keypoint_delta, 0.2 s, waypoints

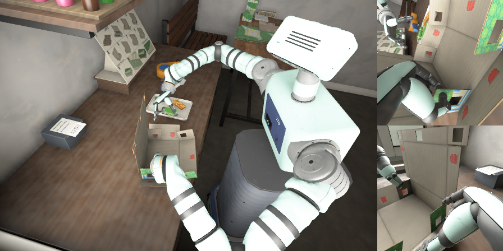R -53 618 649, 31 70 -64, -90 -1 -44, 61, tips 12 -11 103, 12 89 104, 5 36 62. L -78 669 412, -38 93 -1, 2 0 -100, 0, tips 15 -32 91, 16 -41 92, 6 -37 53. Base. Camera 725, 6 71 70, 100 -8 0

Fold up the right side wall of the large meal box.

R496537554503474477510475483t500500500i500500500m499500500 L500501500500500500500500500t503480485i505518483m500500500 B500500500
